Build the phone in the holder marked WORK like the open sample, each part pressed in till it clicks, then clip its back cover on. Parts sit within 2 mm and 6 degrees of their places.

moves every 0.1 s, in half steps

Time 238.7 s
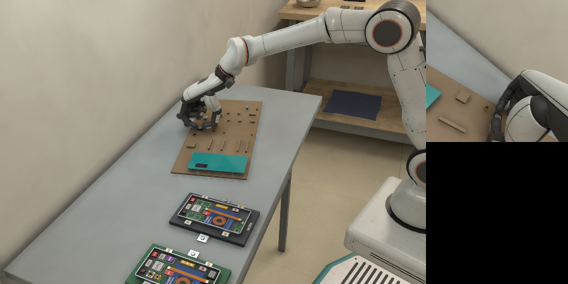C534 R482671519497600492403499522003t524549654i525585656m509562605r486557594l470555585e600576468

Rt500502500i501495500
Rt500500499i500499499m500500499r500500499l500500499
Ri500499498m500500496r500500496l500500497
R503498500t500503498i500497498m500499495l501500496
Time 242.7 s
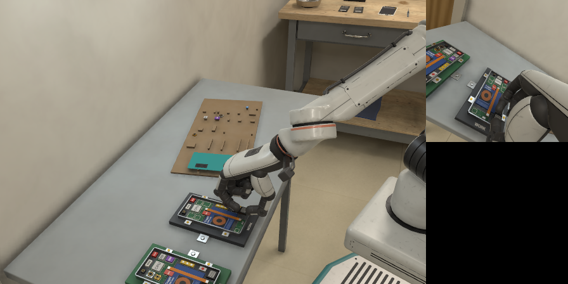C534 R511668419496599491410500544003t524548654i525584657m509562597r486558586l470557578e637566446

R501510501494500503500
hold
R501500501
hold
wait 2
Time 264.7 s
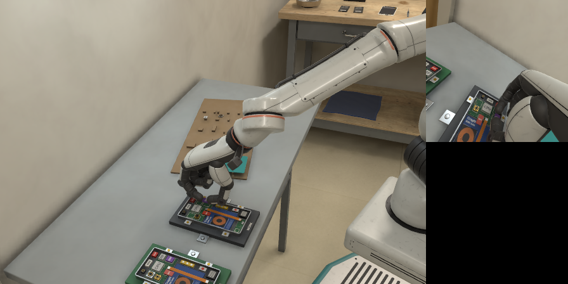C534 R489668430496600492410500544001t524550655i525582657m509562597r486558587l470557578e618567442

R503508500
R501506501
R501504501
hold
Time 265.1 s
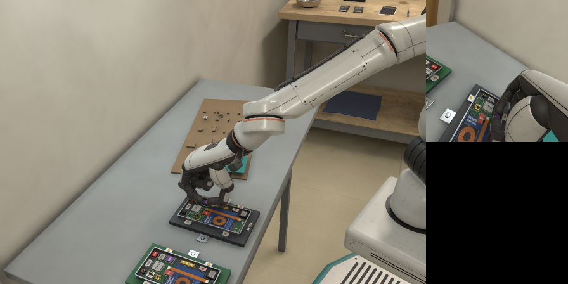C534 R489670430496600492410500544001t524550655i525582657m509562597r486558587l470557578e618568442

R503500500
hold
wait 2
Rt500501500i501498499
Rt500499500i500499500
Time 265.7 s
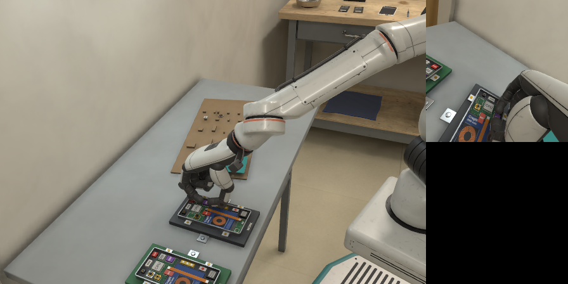C534 R489670430496600492410500544001t524550655i526582657m509562597r486558587l470557578e618568442

Ri500501500
Rt500498500i499502500
Rt500497500i499503500
Rt500498500i499504500m500500503r500500503l500499502
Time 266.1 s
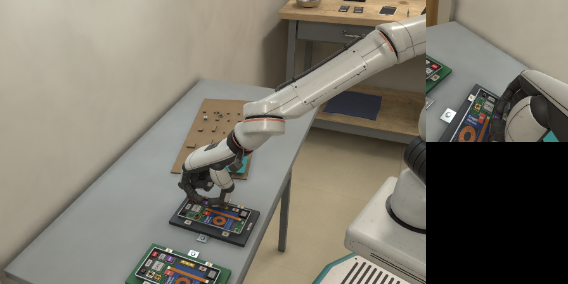C534 R489670430496600492410500544004t524548655i525584658m509562597r486558587l470557578e618568442

Rt500499500i500503499m500499504
Rt500501500i500501499m500499505l500500502
R501494501m500500503r500500503l500500502
R501488501m500500503l501500502
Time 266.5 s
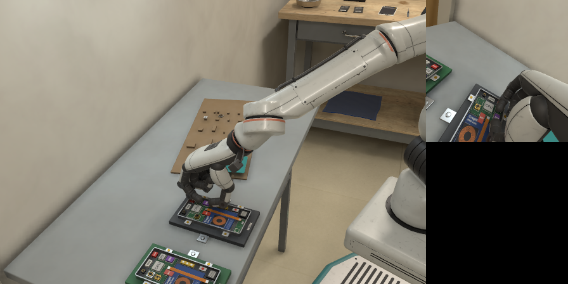C534 R489670430496600492410500544005t524547655i525586657m509561602r486558590l469556581e618567442

R501480513500498500500m500501503r500500503l501499503
R500474531500496500500r500500503l501500502
R500472557500496500500l500500502
R500474579500496500500
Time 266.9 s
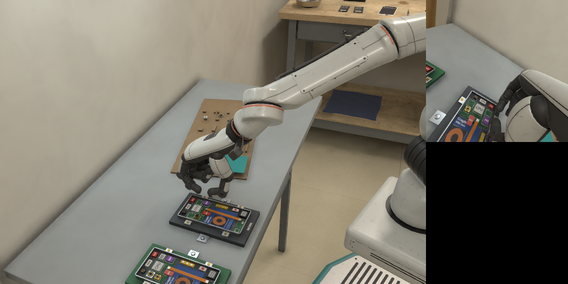C534 R488666434496600492410500543005t524548655i525586657m509561605r486557593l470556584e620567443

R500478593500494500500
R500482602501494501500
R500486605501496501500
R500488605500496500500
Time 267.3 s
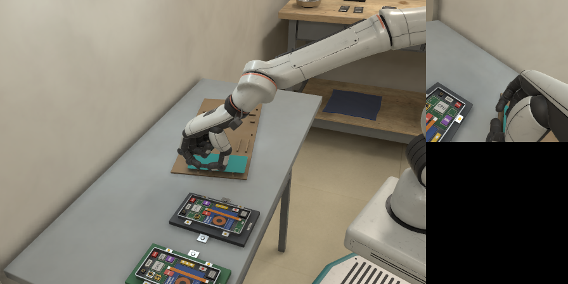C534 R488661457496600491408500539005t524548655i525586657m509562605r486557594l469556584e621567446

R500492605500494500500
R500494607
R500496607503496500500
R500496605503494500500
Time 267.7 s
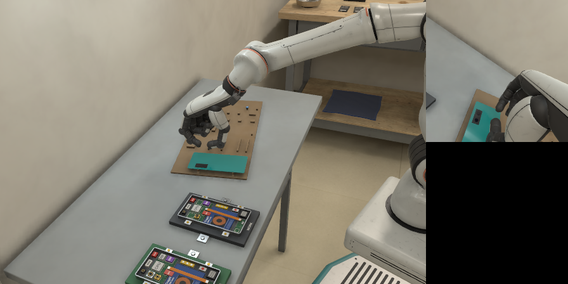C534 R488660480497600491406500535005t524548655i525586657m509562605r486557594l469556584e617568450

R500498605501494501500
R501500606501496501500
R501502606501496501500
R500504605501496501500
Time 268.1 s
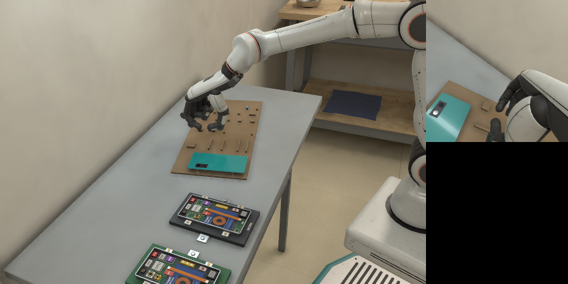C534 R487660503497600491405500531005t524548655i525586657m509562605r486557594l469556584e611570457

R500506602501496501500
R500508602503496500500
R500510599503494500500
R500514593501494501500
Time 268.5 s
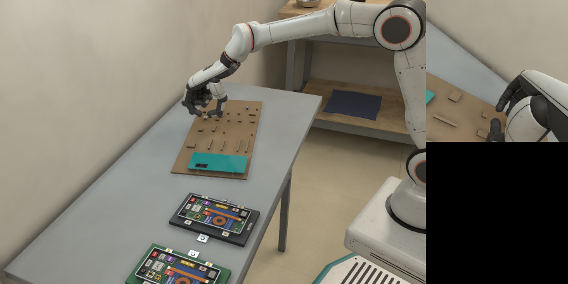C534 R487662525498600491404500527005t524548655i525586657m509562605r486557594l469556584e603575468

R501518578501496501500
R501518558501498501500
R501516533501498501500
R501514513
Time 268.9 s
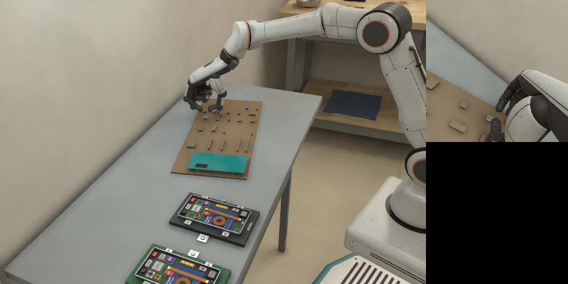C534 R487666538498600491403500524005t524548655i525586657m509562605r486557594l469556584e598580476

R501510501
hold
hold
hold
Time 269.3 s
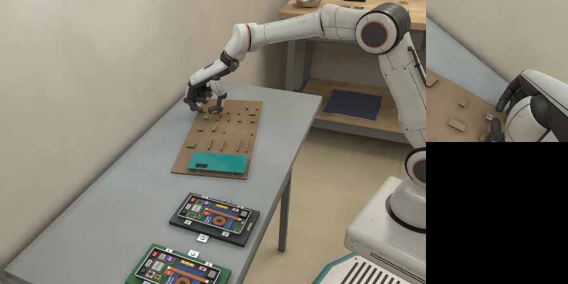C534 R486668539497600492403500524005t524548655i525586657m509562605r486557594l469556584e598580476

hold
hold
R503498497
hold
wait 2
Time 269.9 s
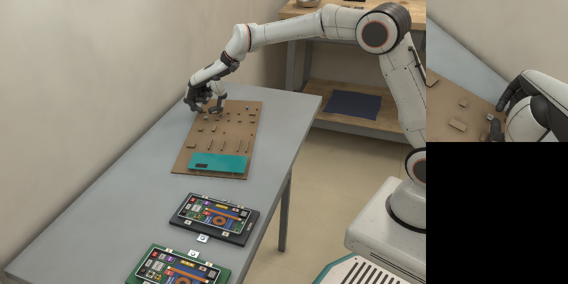C534 R487668539497600492403500524005t524548655i525586657m509562605r486557594l469556584e598580476

R499502487
R496508479
R499510484
R501510496
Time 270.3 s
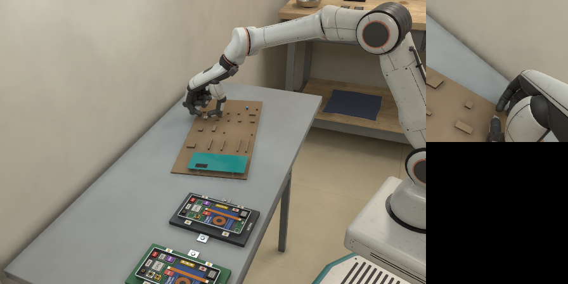C534 R486670536498600492403500524005t524548655i525586657m509562605r486557594l469556584e598579475

R503506500
R503504500
hold
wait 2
R501498499t500505500i501495500
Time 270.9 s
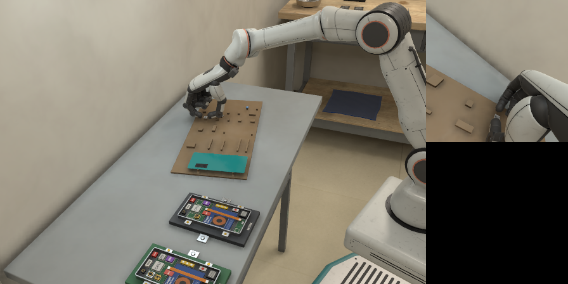C534 R486671536497600492403500524005t524548655i525586657m509562605r486557594l469556584e598579475

hold
Ri500495500
Rt500503500i500495500
Rt500503500i500495500
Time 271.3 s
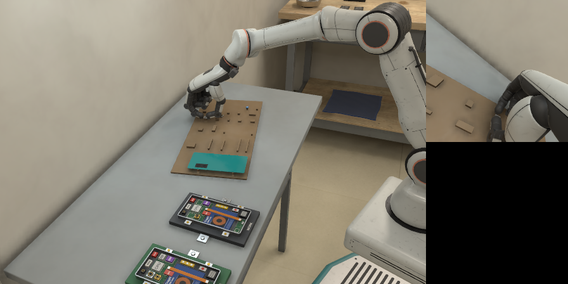C534 R486671536498600492403500524000t524553655i526581657m509562605r486557594l469556584e598579475

Rt500503500i501495500
Rt500500499i500498498r500500499
R503500500t501501498i501498497m500500497r500500496l501500497
Rm500500495
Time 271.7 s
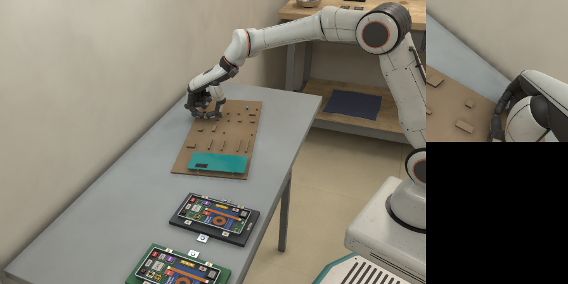C534 R486671536497600492403500524000t524552655i526579657m509562605r486558594l470556584e598579475

Rt501504498i501497499r500500496l501501496
R503494500t500504499i500497500m500500496r499500496l500501497
R501486499
R500476489m500501497r499501497l500500498
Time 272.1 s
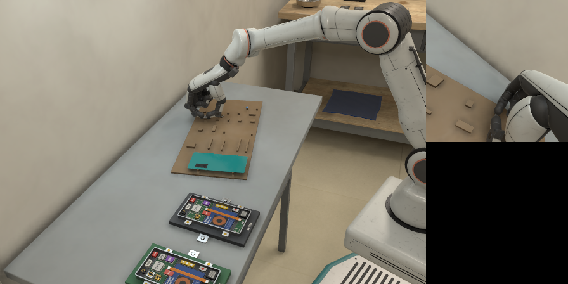C534 R486670536497600492403500524000t524552655i526580658m509562599r486557588l470557579e598579475

R501470467500502500500
R501468442500506500500
R500468415500506500500
R500472398500506500500
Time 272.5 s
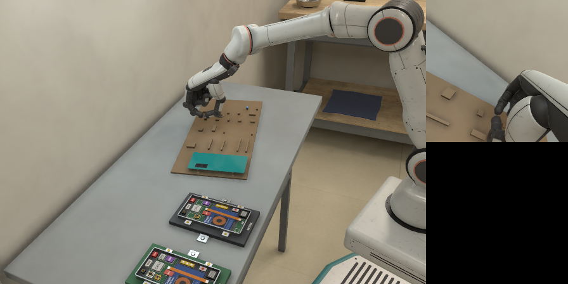C534 R486665527497600492404499527000t524552655i526580658m509563597r486558586l469557578e603575467

R501480394500506500500
R500484390499506499500
R500488390499506499500
R501490388500506500500
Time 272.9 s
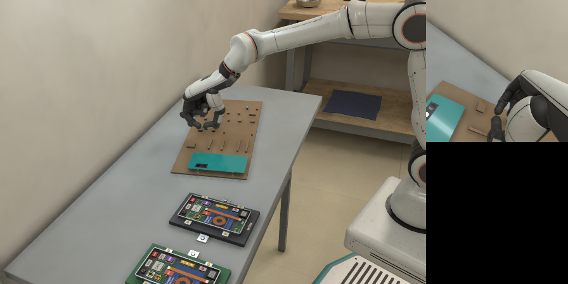C534 R485661500497600492405499532000t524552655i526580658m509563597r486558586l469557578e610570457

R501492388500504500500
R500494387499504499500
R500498390499506499500
R501500391499506499500
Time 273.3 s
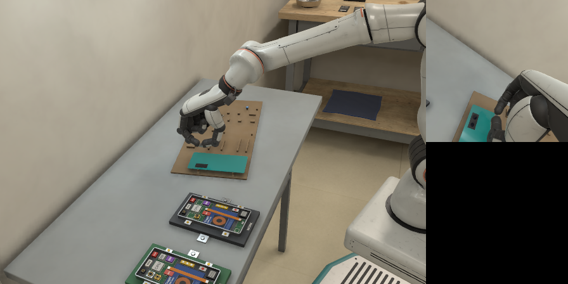C534 R485660476496600493407499536000t524552655i526580658m509563597r486558586l469557578e616568450

R500500390497506500500
R500504390497506500500
R501508391499506499500
R500512393499506499500
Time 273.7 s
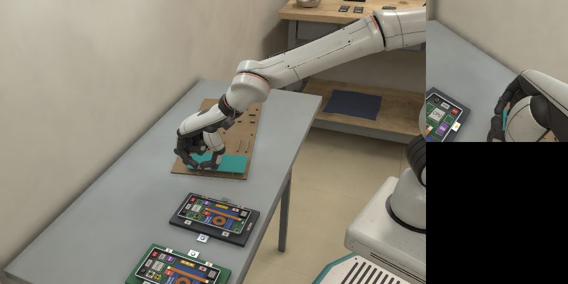C534 R485661452496600493409500541000t524552655i526580658m509563597r486558586l469557578e618567446

R500514398499506501500
R500518415499506501500
R501520436497504500500
R501518462497502500500
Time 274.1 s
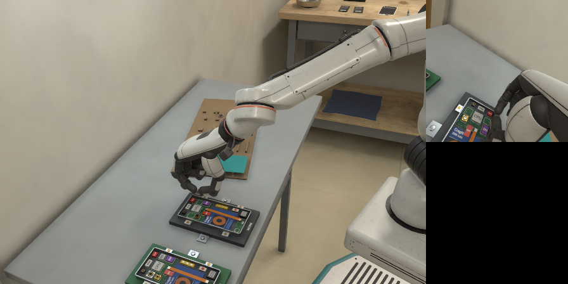C534 R484665433495600493411499545000t524552655i526580658m509563597r486558586l469557578e616568442

R501516484
R501510499
hold
hold
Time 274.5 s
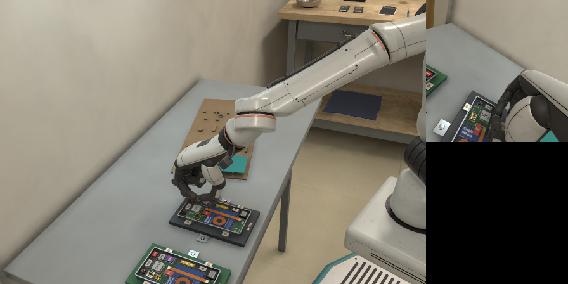C534 R484668431496600492411500545000t524552655i526580658m509563597r486558586l469557578e614568442

hold
hold
R503498503
R501498504
hold
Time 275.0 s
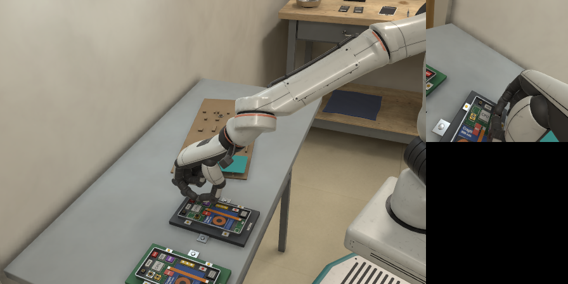C534 R484668431496600492411500545000t524552655i526580658m509563597r486558586l469557578e615568442

hold
hold
R503504500499502501500
R503508500496504501500
R503508500
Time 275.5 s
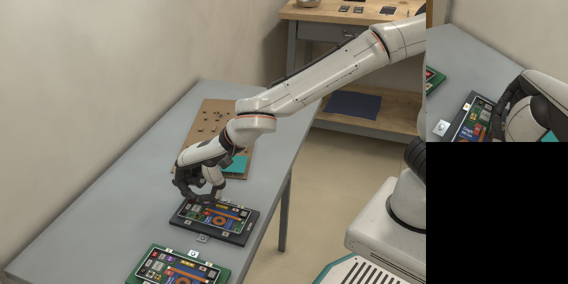C534 R484669431495599491411500546000t524552655i526580658m509563597r486558586l469557578e614568442

hold
R501500501
hold
hold
Rt500501499i500498499
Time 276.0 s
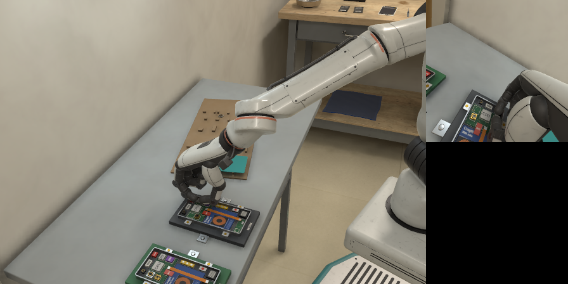C534 R484670431495599490412500547000t524552655i526580658m509563597r486558586l469557578e614568442

Rt501500500i500499500
R503496500t500499500i500501500
Rt500498500i500502500
R501498501t500497500i500503500
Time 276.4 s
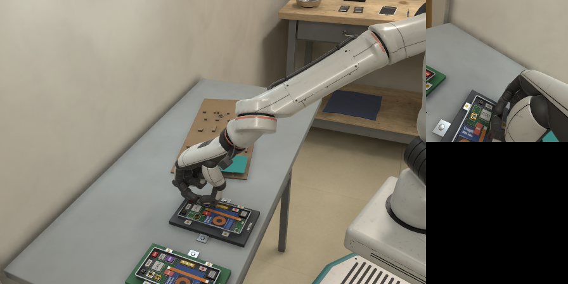C534 R484669431495599490412500547000t525551655i526580658m509563597r486558586l469557578e614568442

Rt500495500i499507500m500500503r500500503l500500502
Ri499505499l501499503
Rt500498500m500500503r500501504l501498504
Rm499500503r500500503l501499504
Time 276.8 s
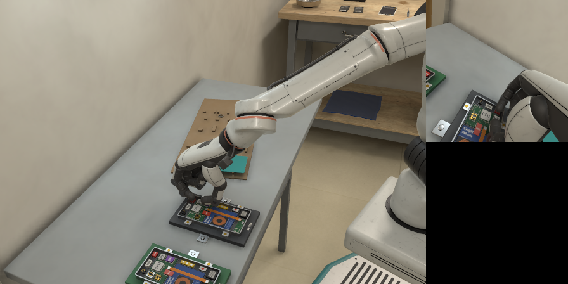C534 R484669431495599490412500547006t525547655i525586657m509563600r486558589l470556581e614568442

Rm499500503r500500503
R503494500m500500503
R503486500m500500503r500499502l500500501
R504478513
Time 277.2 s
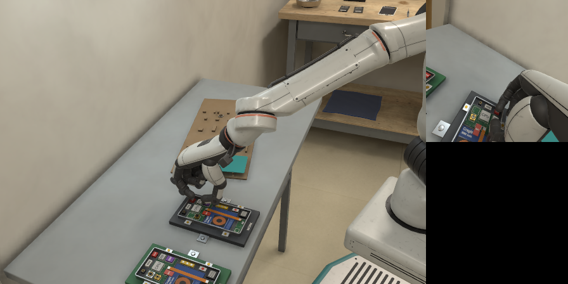C534 R484668431495599490411500546006t524547655i525587657m509562604r486558593l469555584e615568442

R506476534m500500502
R510478558500502500500
R513478581
R517480596
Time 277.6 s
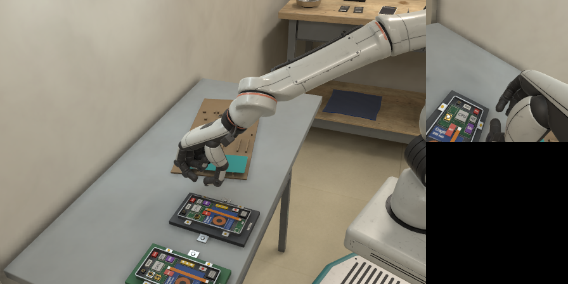C534 R486663446495599490412500547006t524547655i525587657m509562605r486557593l469555584e619567444

R516484603
R516488606
R517492605
R517492607503502500500
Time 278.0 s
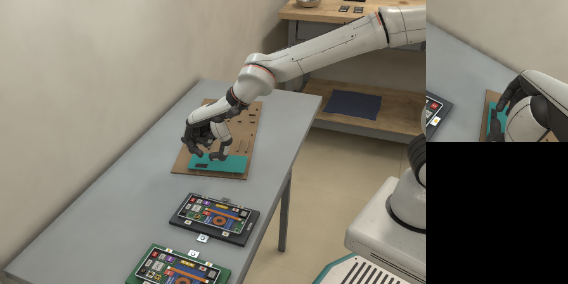C534 R489661468495599490412500547006t524547655i525587657m509562605r486557593l469555584e622567447

R517494605
R517496605
R517498605
R517500605
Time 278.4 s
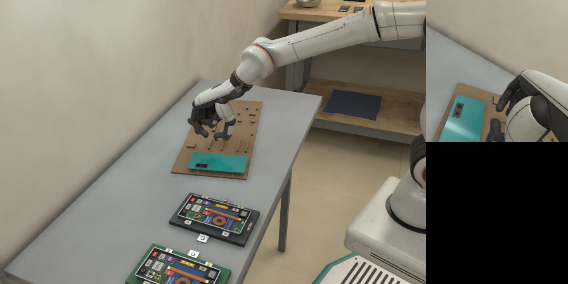C534 R493661491495599491412500547006t524547655i525587657m509562605r486557593l469555584e620567450

R517502605
R518502606
R518504606
R518506606503502500500
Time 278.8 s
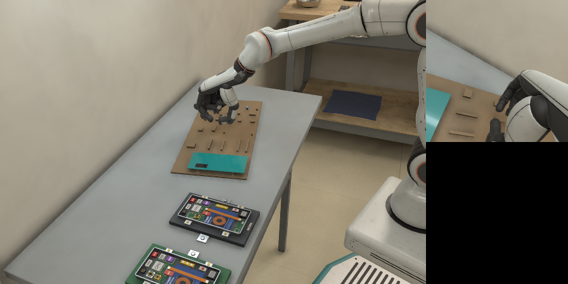C534 R496661512495599491412500547006t524547655i525587657m509562605r486557593l469555584e616569456

R517508605
R517512602
R516514595
R513518581
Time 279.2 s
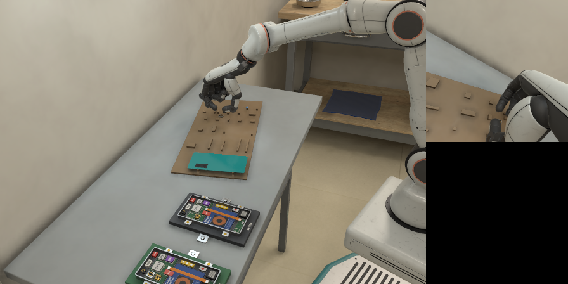C534 R499665536495599491412500548006t524547655i525587657m509562605r486557593l469555584e610572465

R511518557503502500500
R509518534
R504514513
R500510500
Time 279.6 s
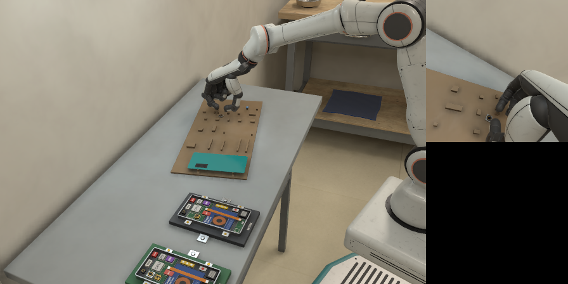C534 R500669543495600492413500549006t524547655i525587657m509562605r486557593l469555584e607574470

hold
hold
hold
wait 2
R503498497
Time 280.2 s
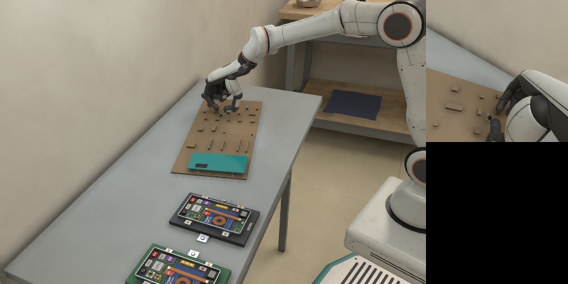C534 R500669543495600492413499549006t524547655i525587657m509562605r486557593l469555584e607574470

hold
hold
hold
R497504492500498500500
R493512484
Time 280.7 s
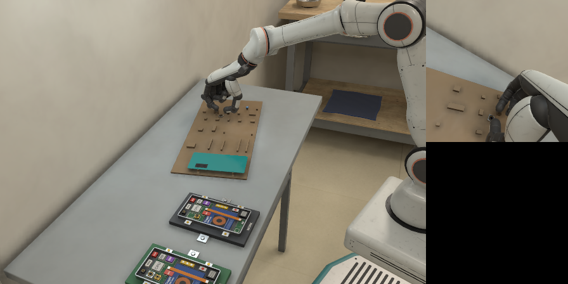C534 R500669542495600492412499548006t524547655i525587657m509562605r486557593l469555584e607574469

R494516486
R500514494
R503510500
hold
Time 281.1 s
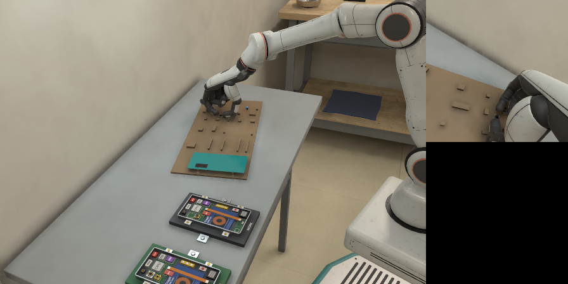C534 R499673540495600492412500548006t524547655i525587657m509562605r486557593l469555584e606574470

hold
hold
Rt500505500i501495500
R501500499
Ri501495500
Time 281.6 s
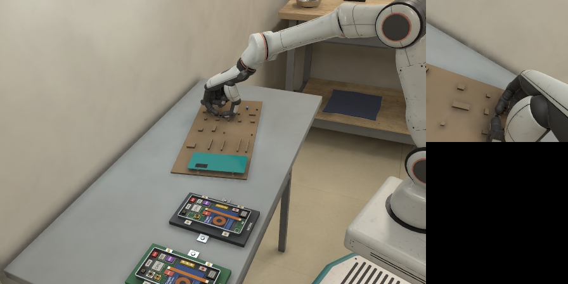C534 R499673540495600492412500548001t525550655i526583657m509562605r486557593l469555584e606574470

Rt500503500i500495500
Rt500503500i500495500
Rt500500498i500498498
Rt500501498m500500497r500501497l501501497
Rm500500495r500500496l501501496
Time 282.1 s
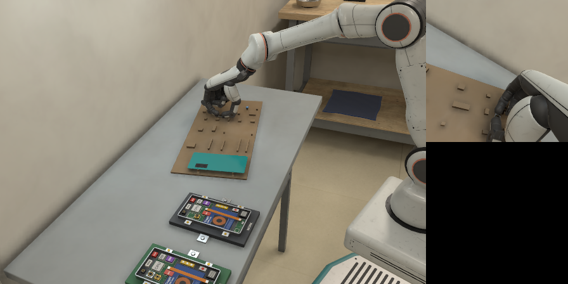C534 R499673540495600492412500548000t524550655i526581657m509562604r486557593l469555584e606574470

Rt500504499i500497499r500500496
Rm500500496r500500496l500501497
R503494500
R503490500
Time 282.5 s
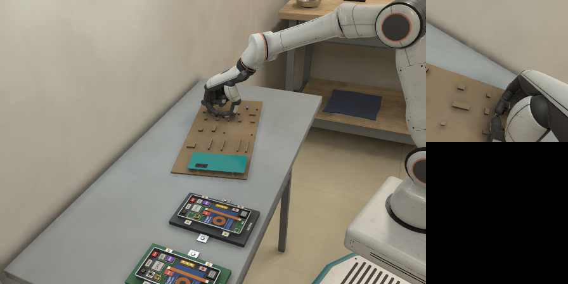C534 R499673540495600492412500548000t524551655i526581657m509562599r486558588l469557579e606574470

R503484500m500500498r500501498l501500499
R501480499
R500476492500504500500
R497474477500514500500
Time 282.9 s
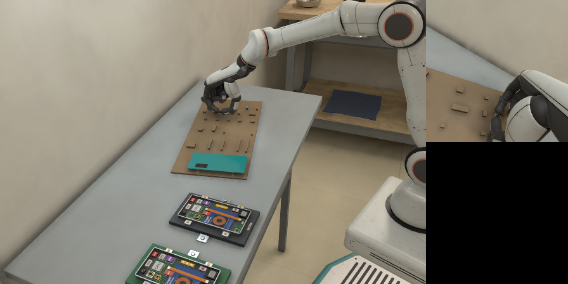C534 R499669540495600492413500549000t524551655i526581657m509562597r486558586l470557578e608573468

R494474458500522500500
R493476439501526499500
R491478429501530499500
R489480421501530499500
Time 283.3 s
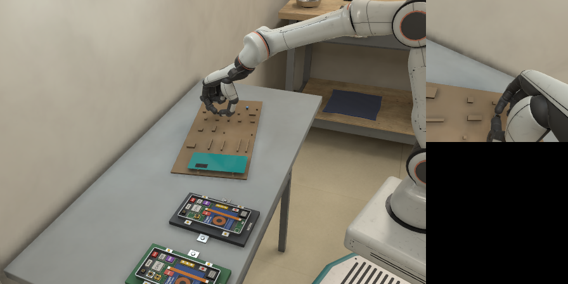C534 R497665530494600493422500563000t524551655i526581657m509562597r486558586l470557578e612570460

R489484418500528500500
R487486411500530500500
R486488404500532497500
R484488394500534497500
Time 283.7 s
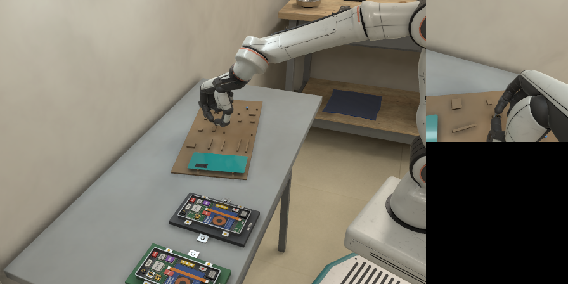C534 R494662509492600495441499581000t524551655i526581657m509562597r486558586l470557578e615568453

R484490391499536499500
R483492387499536499500
R483496390499534499500
R483498387499534499500
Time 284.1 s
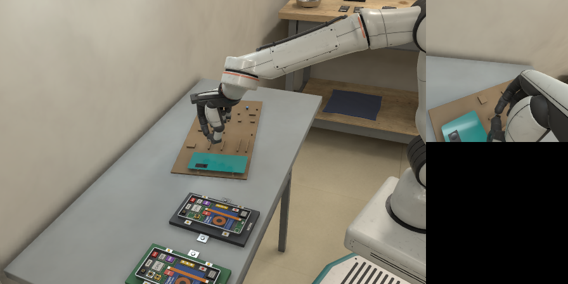C534 R490660485490600498465499594000t524551655i526581657m509562597r486558586l470557578e612569447

R484500388497534497500
R484502388497534497500
R483504387497536497500
R484506388497536497500
